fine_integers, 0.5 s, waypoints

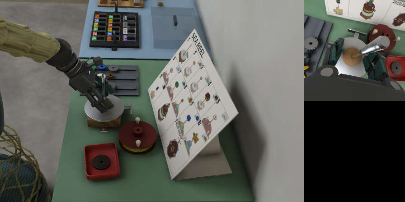R 600 82 81, 59 17 -79, 28 -96 0, 66. Camera 926 -758 881, -15 73 -67, 97 25 6
59994,8156,8122,-28637,-4041,-9772,6606

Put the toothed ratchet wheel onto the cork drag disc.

60034,8156,12368,-28642,-4043,-9770,6606
